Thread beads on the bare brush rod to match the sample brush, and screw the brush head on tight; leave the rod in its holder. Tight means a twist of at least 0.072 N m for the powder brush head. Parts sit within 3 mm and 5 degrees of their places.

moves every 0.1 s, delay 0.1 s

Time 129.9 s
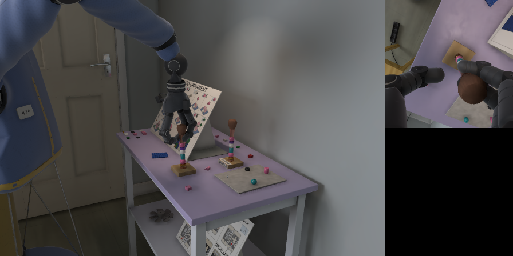C518 R489597517501600500564499577019t500482659i515522663m485524662e436475426

R506503506500507501500
R505503502500508501500
R503503498500508500500
R499503495500507500500
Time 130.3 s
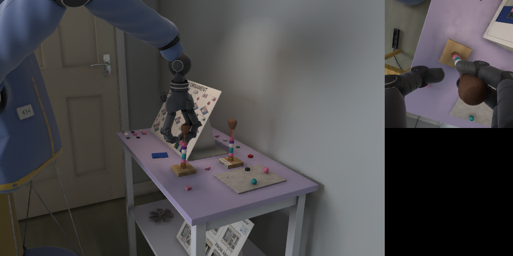C518 R491597517500600500572500570017t500482659i515518662m485525662e438477427

R494503493500507500500
R490502494499508500500
R488503497499508501500e499501495
R488503501499507501500
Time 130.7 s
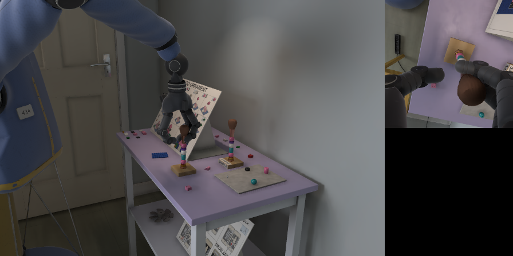C518 R488596515501600500579499561020t500482659i515519663m485529663e436477424

R490503505499507501500
R494504509500507501500
R499504511500507502500
R503503511500507502500
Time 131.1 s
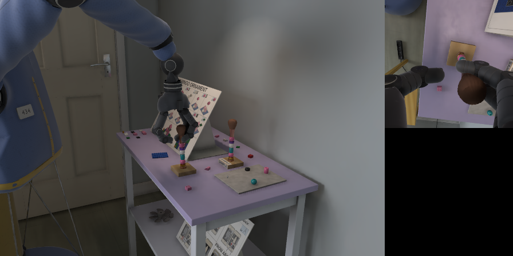C518 R487596517502600500585499552021t500482659i515520664m485530663e437477425

R506503511500507502500
R507503508501507502500
R507503504501507502500
R502503500501507501500
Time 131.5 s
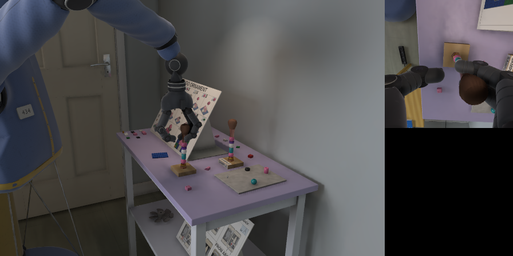C518 R489597519501600499590499543019t500482659i515518663m485528662e439478428

R496503498501508501500
R493502499501508501500
R493502501500507501500e500503497
R495503502500504501500e501502499
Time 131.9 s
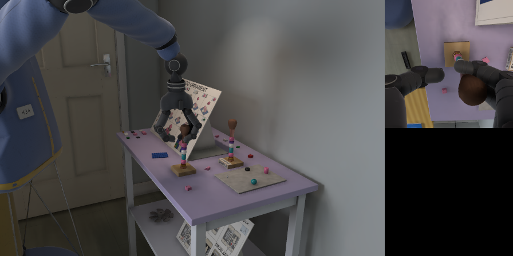C518 R488597518501600500595499532019t500482659i515517663m485530663e439479426

hold
hold
hold
Ri500494502m500508499
Rm500511502
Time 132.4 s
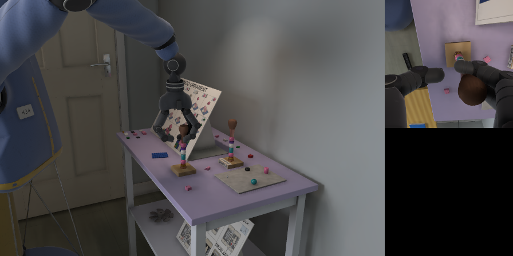C518 R488597518501600499595499531019t500482659i515517663m485530663e439479426

Rm500513503
Ri500497501m500513503
Ri500497500m500514502
Ri500498500m500513501
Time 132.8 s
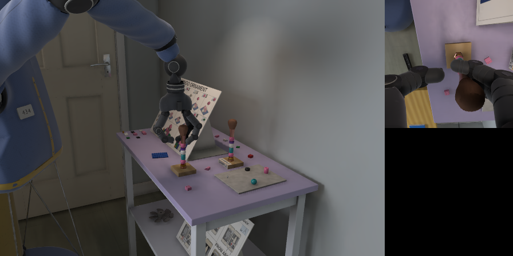C518 R488598519500600500595500531024t500482659i515511665m485545666e439479426

Rm500509502
Rm500506502
Rm500504502
Rm500504502
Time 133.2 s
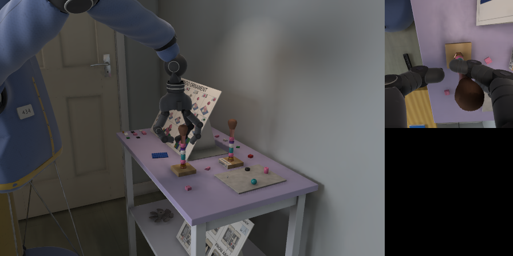C518 R488598519500600500595500531029t500482659i515510665m485556668e439479426

Rm500504502
hold
hold
R499499503
R500499506
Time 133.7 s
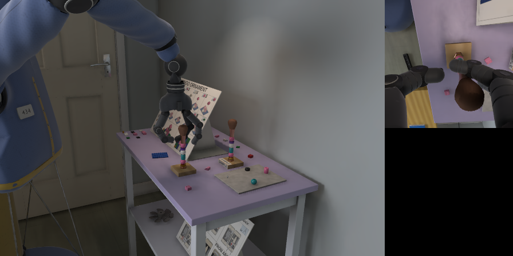C518 R488598519500600500595500531031t500482659i515510665m485562670e439479426

R504499507
R509499507
R511499505m500499503
R511499503m500494504
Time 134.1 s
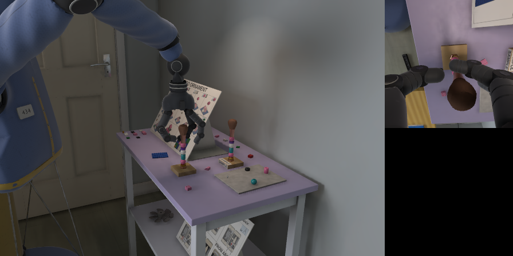C518 R491598521500600500595500531031t500482659i515510665m485562671e441480429

R506499502
Rm500495504
hold
Rm500500502
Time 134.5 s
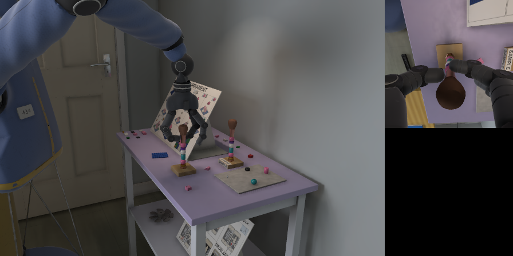C518 R493598521500600500595500531029t500482659i515510665m485556676e442480430

Rt500495500i500512496m500485496
R500499500m500486496
R500499499i500510496m500485490
R500499499m500486487
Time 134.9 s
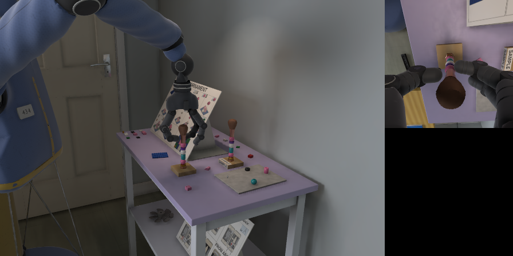C518 R493598521500600500595500531031t500477659i515520661m485542671e442480430

R500499499m500488489
Rm500490494
Rm500491498
Rm500495500
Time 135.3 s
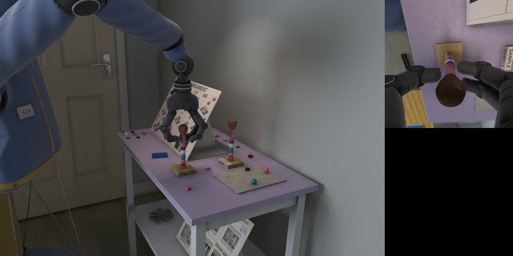C518 R493598521500600500595500531025t500477659i515521660m485528660e442480429

Rt500497500m500495500
R499498501500497500500t500499499i500499500m500499500
R499498500500480500500t500502500i500497500m500497500e497495502
R500499500500462500500t500505500i500496500m500495500
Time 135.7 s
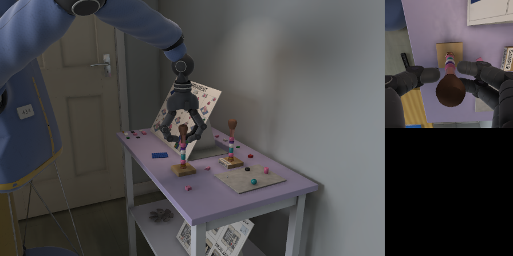C518 R493598520500600500591500542024t500476658i515520660m485524660e441479430

R500499501500453500500e495489506
R500499501500452500500t500504500m500495500
R500498501501452500500t500503498i500497499m500497499e494488506
R500499500501452500500t500507496i500493497m500494497
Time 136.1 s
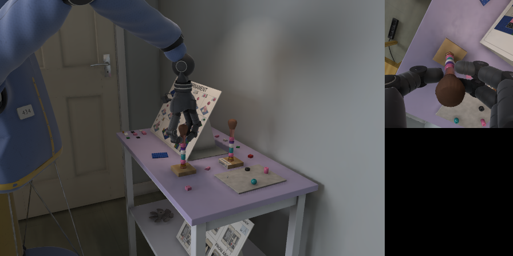C518 R494598520500600500542500591014t500481658i515517660m485518660e438474433

R500498500500451499500t500500499i500499500m500499500e494488507
R500499501500451499500t500502499i500498499m500497499
R500498502500451500500t500497503i500504502m500502502e495488510
R500499502500451500500t500498502m500501501
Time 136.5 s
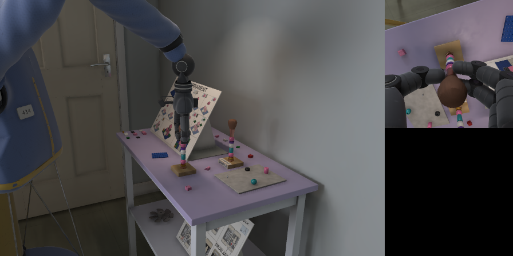C518 R494598520500600500470500595009t500483657i515515659m485516659e436468436

R500499502500450500500e494487511
R500499501500449500500i500501500
R500498502500449500500e493487512
R500499502501450500500
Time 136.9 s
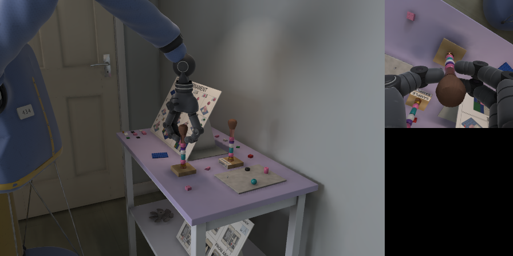C518 R495598520500600500413500549013t500481659i515517660m485517660e433462442

R499499502501452500500e493488512
R499499501500468500500
R499498501500488499500
hold
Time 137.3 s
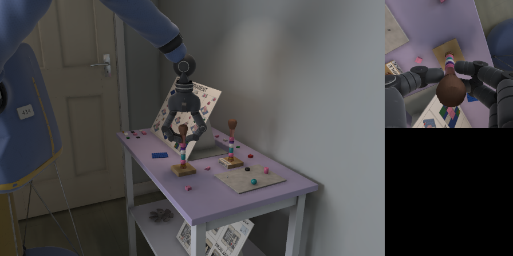C518 R495598521500600500400500504013t500481659i515517660m485517660e430458446

hold
Rt500504500i500497500m500497500
Rt500505500i500495500m500495500
Rt500505500
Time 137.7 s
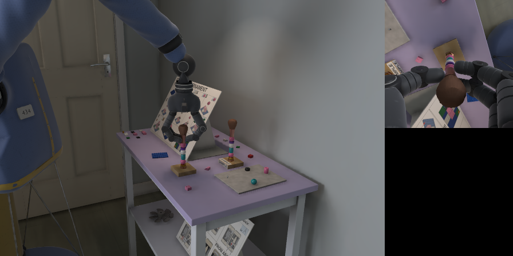C518 R495598521500600500400500504008t500484659i515515660m485515660e430458445

Rt500499500i500495500m500499500
Rt500500499i500499499m500499499
Rt500504497i500498498m500497498
Rt500507496i500497498m500496498
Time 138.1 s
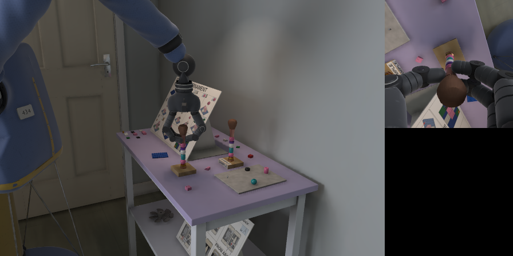C518 R495598521500600500400500504006t500484658i515513660m485513660e430458445

Rt500505497i500497498
Rt500505498i500496499
Ri500496498
Rm500496498
R499498501500501500500t500505498i500495498e504505497
R499498501500504500500m500495498e508511492
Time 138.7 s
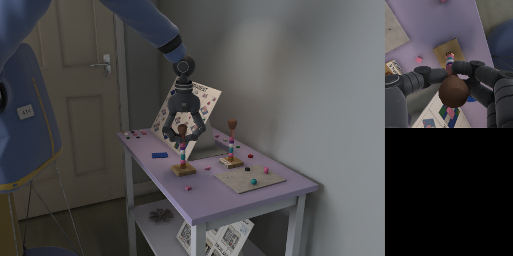C518 R495598521500600500400500504004t500486658i515513660m485512659e430459445

R499498501500513500500e511518486
R499499500500523500500t500506497
R499499500499531500500i500494497
R499499501499535500500t500507496m500495498
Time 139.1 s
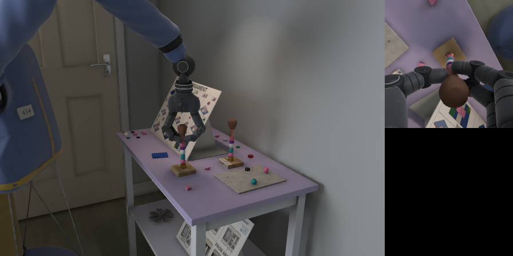C518 R494598520500600500406500534002t500487658i515512660m485511659e434465439

R499499501499536500500i500494497e507511493
R499498500500536500500
R499498500500537500500m500494498
R499498501500537500500e506511493
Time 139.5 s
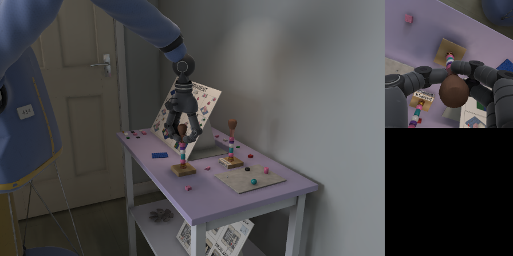C518 R494598520500600500438500578002t500487658i515511659m485511660e436470435

R499499501499537500500t500504497i500496498m500496498
R498498501499536500500t500504498
R498498501500530500500e505510494
R499499501500522500500
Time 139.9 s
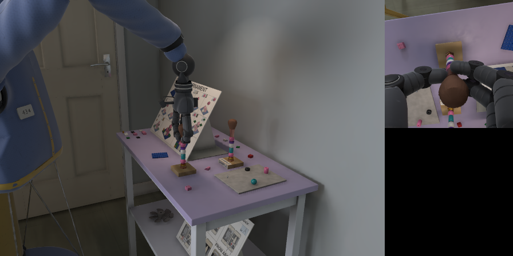C518 R494598520500600500484500599002t500487658i515511659m485511660e438473433

R499499501500512500500
Rt500505497
R499498501500501500500t500506496i500497498m500494497
Rt500507496i500496498m500493497
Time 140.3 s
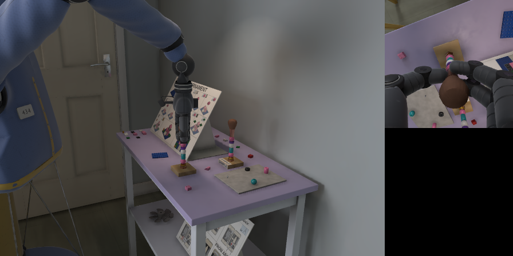C518 R494598520500600500495500600002t500487658i515510659m485512660e438474432

R499499501500501500500
R499498501499506500500
R499498501499512500500
R499499501500515500500
R499499501500516500500e502504498
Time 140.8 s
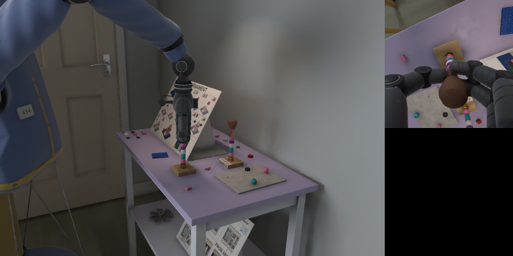C518 R494598520500600500506500600001t500487658i515509659m485512660e439476431

R499499501500516500500
R499499501499515500500
R499499501499510500500
hold
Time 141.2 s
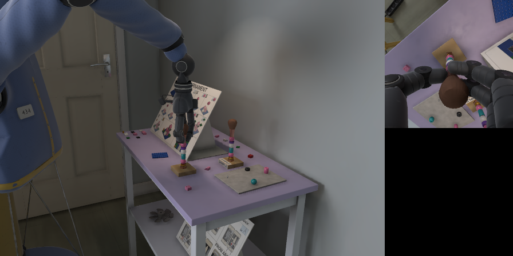C518 R494598520500600500528500596000t500487658i515507658m485512660e440477431

hold
Rt500507496
Rt500505497i500501500m500495497
Rt500500499i500505502m500500499
Rt500496501i500509503m500503500
Rt500495501i500509503m500503500
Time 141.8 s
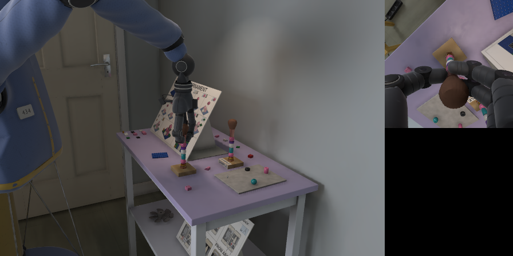C518 R494598520500600500529500596002t500487658i515508658m485514660e440477431

Rt500495501i500510503m500502500
Rt500498500i500507501
Ri500502500
Ri500499500
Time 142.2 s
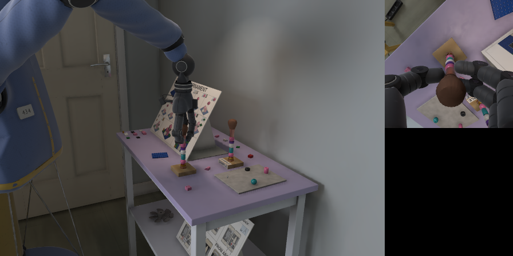C518 R494598520500600500529500596014t500482659i515519661m485517660e440477431

hold
Ri500498500
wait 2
Rt500496500i500504500m500504500
Rt500487502i500513500m500512500
Rt500486500i500514500m500514500
hold
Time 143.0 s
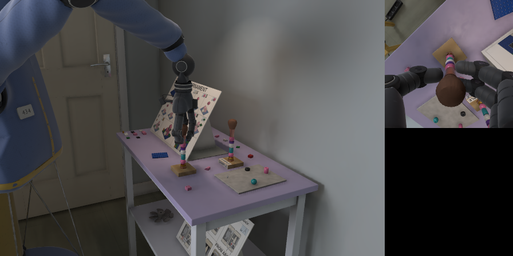C518 R494598520500600500529500596027t500474660i515524660m485524660e440477431

hold
hold
R499497501
R499490501
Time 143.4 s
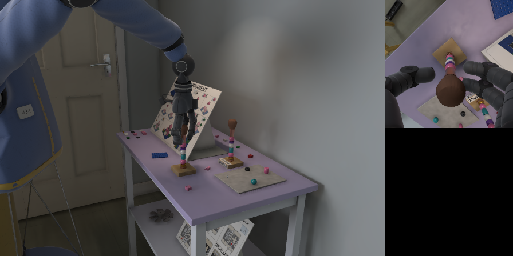C518 R494598520500600500529500596042t500467658i515531661m485531660e440476431

R499480501
R499469501e489486500
R499461501e486481501
R499456501500500500500e485480502
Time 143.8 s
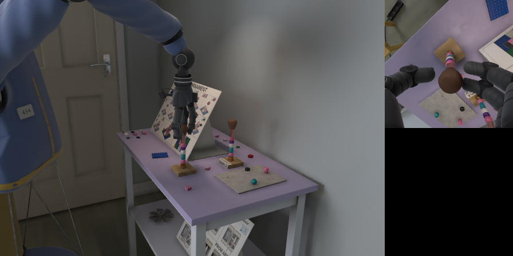C518 R494588520500600500529500596042t500467659i515531661m485531660e435470431

R500457501e486481503
R500464501e488484504
R499471501
R499478501
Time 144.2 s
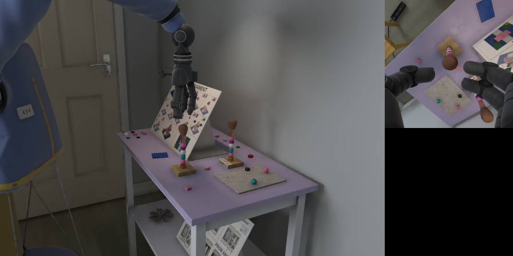C518 R494573520500600500529500596042t500467659i515531661m485531660e430464432

R499485501
R499492501
hold
hold
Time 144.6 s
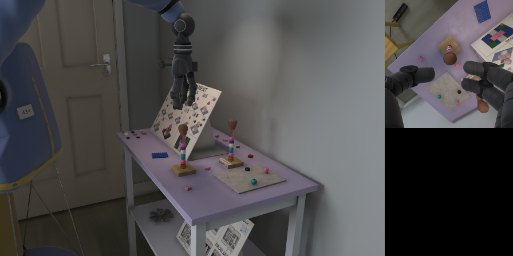C518 R494566520500600500529500596042t500467659i515531661m485531660e428461433

hold
hold
hold
hold
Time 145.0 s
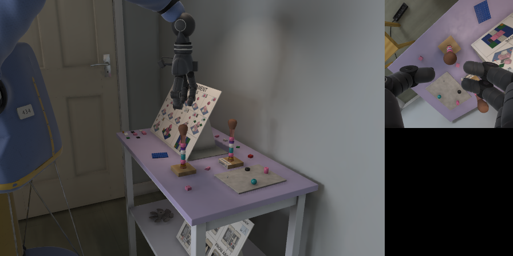C518 R494566520500600500529500596042t500467659i515531661m485531660e428461433

hold
hold
hold
hold
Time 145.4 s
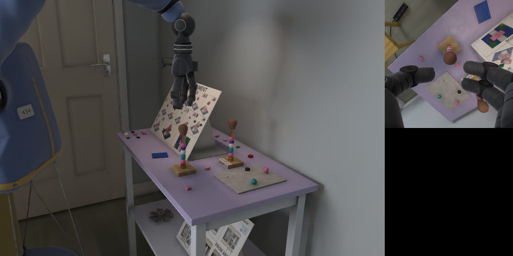C518 R494566520500600500529500596042t500467659i515531661m485531660e428461433

done
